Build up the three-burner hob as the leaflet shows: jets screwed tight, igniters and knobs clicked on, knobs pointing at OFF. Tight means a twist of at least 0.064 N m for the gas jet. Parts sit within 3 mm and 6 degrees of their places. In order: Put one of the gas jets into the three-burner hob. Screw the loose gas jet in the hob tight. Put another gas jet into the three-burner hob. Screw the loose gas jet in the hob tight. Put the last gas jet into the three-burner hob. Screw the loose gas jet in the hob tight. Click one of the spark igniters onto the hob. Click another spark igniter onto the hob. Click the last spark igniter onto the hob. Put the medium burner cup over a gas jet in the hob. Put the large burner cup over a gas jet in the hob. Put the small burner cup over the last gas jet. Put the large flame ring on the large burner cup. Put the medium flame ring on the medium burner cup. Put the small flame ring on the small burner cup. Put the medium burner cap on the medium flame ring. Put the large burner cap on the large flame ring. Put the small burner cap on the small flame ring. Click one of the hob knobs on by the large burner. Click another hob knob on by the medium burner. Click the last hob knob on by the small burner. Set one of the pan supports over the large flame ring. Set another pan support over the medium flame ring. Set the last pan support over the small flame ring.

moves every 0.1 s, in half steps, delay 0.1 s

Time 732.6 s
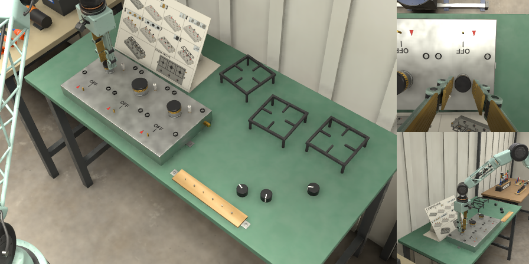C551 R397828613499600499436500577052e379674520

hold
R503486499500500500510
R508460498
R530452486500496500500
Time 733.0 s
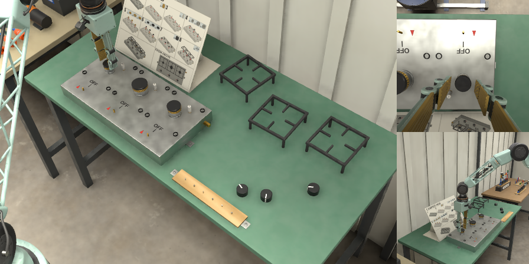C551 R397827613499600499436500577062e379674519

R565470470500490500500
R592496458499488502500
R598506455499486502500
R599506453498486499500
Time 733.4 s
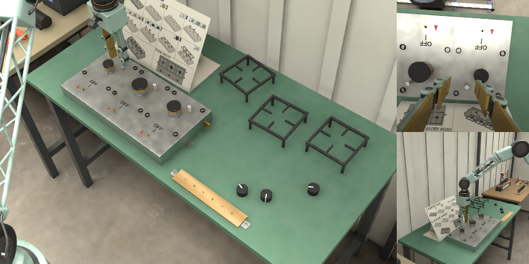C551 R412821606499600500431499572062e386669514

R599508453499486497500
R598510452499486497500
R596510451498486499500
R595510448498486499500
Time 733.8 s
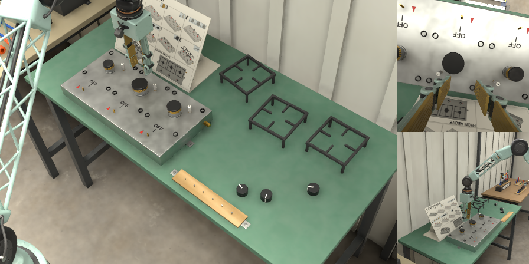C551 R433823596499600500423499564062e398668509

R594510445499486497500
R594508445499486497500
R593508447499486497500
R593510444498486499500
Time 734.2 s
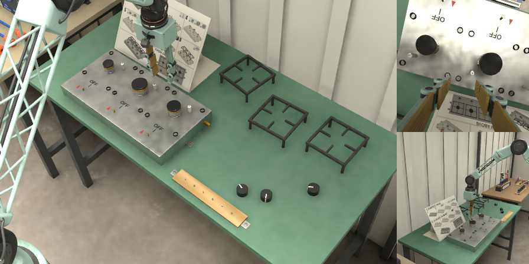C551 R453825585499600500417499555062e410667503

R590510440499486497500
R590510440499486497500
R589510439499486497500
R588508437499486497500
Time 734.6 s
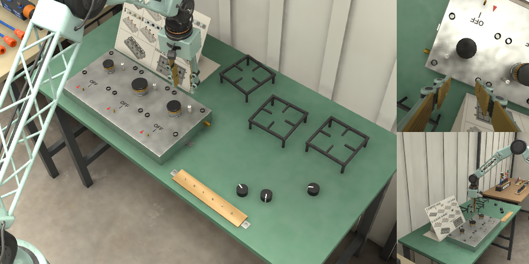C551 R473827572499600500411499546062e422668497

R586510436499486497500
R586508436499486497500
R587510434498486499500
R584508432498486499500
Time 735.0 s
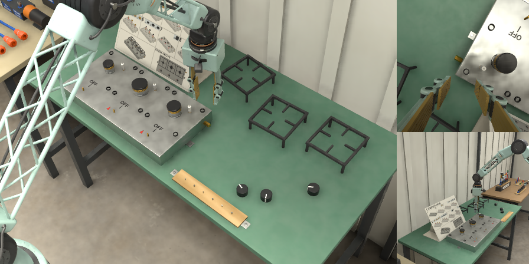C551 R492829558499600501407499536062e434668489

R582508431499486497500
R581508430498486496500
R581510430498488496500
R582510428499488497500
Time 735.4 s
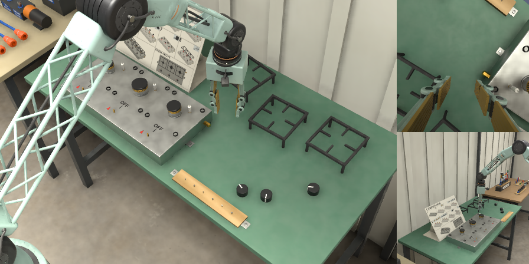C551 R510831543499600500403499525062e445670481

R579510424499486497500
R578510423499486497500
R576510425498486499500
R576508422498486499500
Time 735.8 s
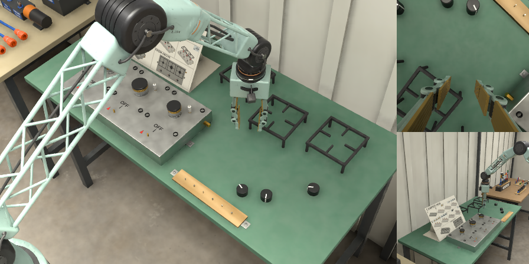C551 R527833527499600501401499515062e456673472

R574508421499486497500
R572508420499486497500
R572510420499486497500
R571512419498486496500
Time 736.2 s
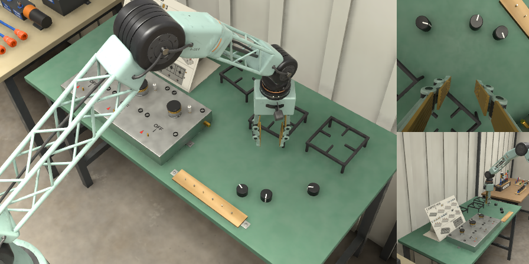C551 R543835510499600501400499504062e466676462

R570510416498486496500
R567508417499486497500
R567508414498486499500
R567508414499486497500
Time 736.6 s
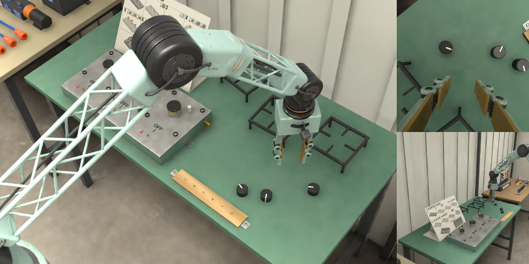C551 R558837492499600501400499493062e475679452

R566510416499486497500
R556514428499488497500
R539524451
R521524473497496498500
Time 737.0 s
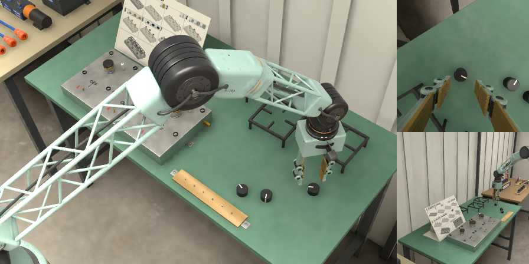C551 R571840476499600501401499484062e483684441

hold
hold
hold
hold
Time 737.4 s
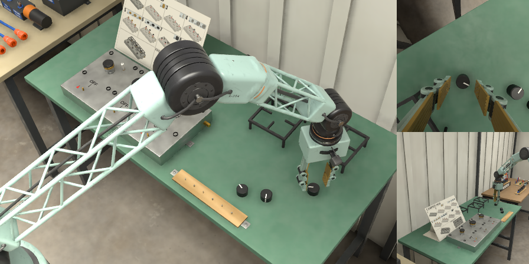C551 R573842474499600500402499483062e485687440

R500516500501500498490
R500530500
R500536500
R500526500
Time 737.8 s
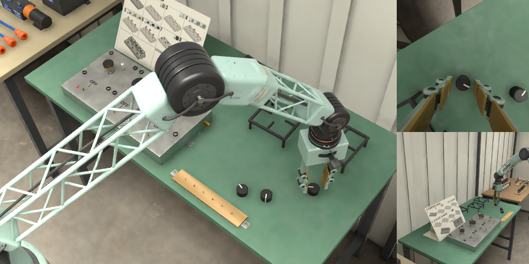C551 R573846474500600500402500483052e486688440

R500514500
hold
hold
R500498500500500500460
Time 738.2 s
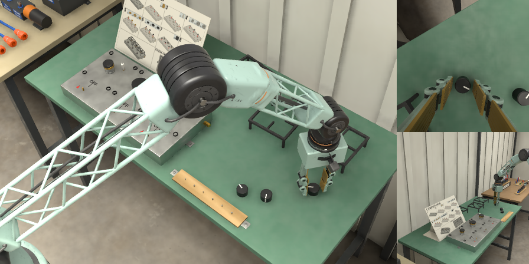C551 R573849474500600500402500483052e487691440

R500500500500500500460
R500500500500500500460
R500500500500500500460
R500500500500500500463
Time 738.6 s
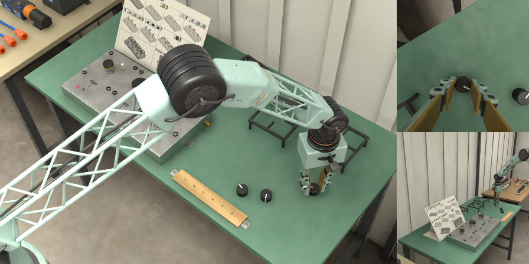C551 R573849474500600500402500483037e487690440

hold
hold
hold
R489480507500504500500
R472462516500510500500
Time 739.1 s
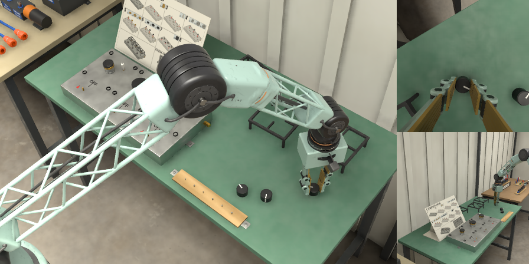C551 R573849474500600500402500483035e487690440

R443460528500522500500
R418480541499530502500
R404488549498534503500
R403486551498536503500
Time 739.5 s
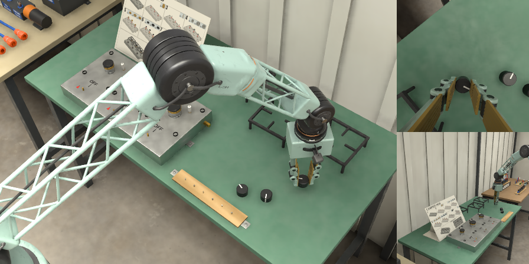C551 R561843479501600501400501498035e479680443

R402488548500536504500
R404488549500534504500
R404488549500536504500
R404488549500536504500
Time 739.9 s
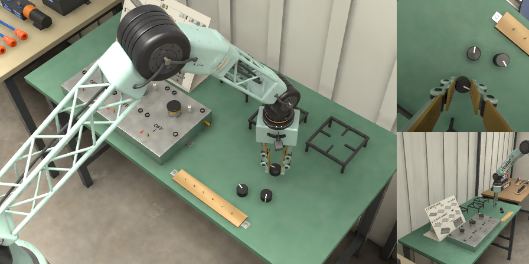C551 R541840490502600500403502524035e467670451

R404488549500536504500
R404488549501536506500
R404486549502534504500
R404488549501534503500
